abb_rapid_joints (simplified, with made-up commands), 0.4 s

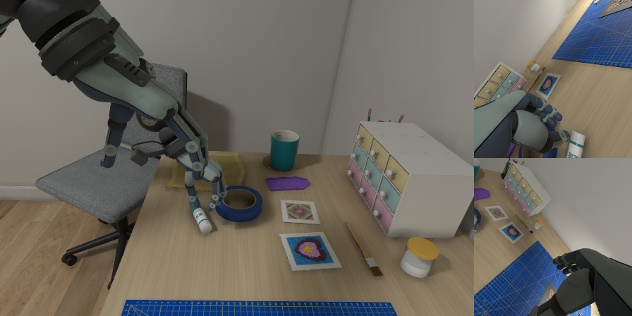R joints 152 10 57 100 58 -20 -2, 502 -44 1035, 0 0 -100, 100 0 0, 81, tips 13 -10 103, 18 89 104, 3 90 105, -11 90 102. L joints 139 -9 -10 111 -22 10 -5, 543 165 820, 0 -6 -100, -98 21 -2, 16, tips 12 -25 105, 18 -53 106, 3 -54 105, -10 -54 102. Torso joints 603. Camera 577 -349 1208, 5 88 -48, 100 -3 5
T_ROB_R: MoveAbsJ [152.0,10.3,57.1,99.8,58.5,-19.5,-2.2], v10, fine, tool0;
T_ROB_R: g_MoveTo 80.6;
T_ROB_R: Set_thumb [12.5,-10.3,103.3];
T_ROB_R: Set_index [17.8,89.0,104.3];
T_ROB_R: Set_middle [3.3,89.6,105.3];
T_ROB_R: Set_ring [-10.6,89.9,102.2];
T_ROB_L: MoveAbsJ [138.5,-8.6,-10.0,111.0,-21.6,9.8,-4.6], v10, fine, tool0;
T_ROB_L: g_MoveTo 15.8;
T_ROB_L: Set_thumb [12.5,-25.2,104.7];
T_ROB_L: Set_index [17.9,-53.2,105.8];
T_ROB_L: Set_middle [3.3,-53.8,105.3];
T_ROB_L: Set_ring [-10.5,-53.9,102.0];
Set_torso [602.6];

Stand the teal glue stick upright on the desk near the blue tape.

T_ROB_L: MoveAbsJ [139.1,-5.5,-9.8,115.6,-17.6,15.9,7.0], v60, fine, tool0;
T_ROB_L: g_MoveTo 47.6;
T_ROB_L: Set_thumb [12.4,-8.4,104.7];
T_ROB_L: Set_index [17.9,-68.8,105.7];
T_ROB_L: Set_middle [3.3,-69.5,105.3];
T_ROB_L: Set_ring [-10.5,-69.5,101.7];
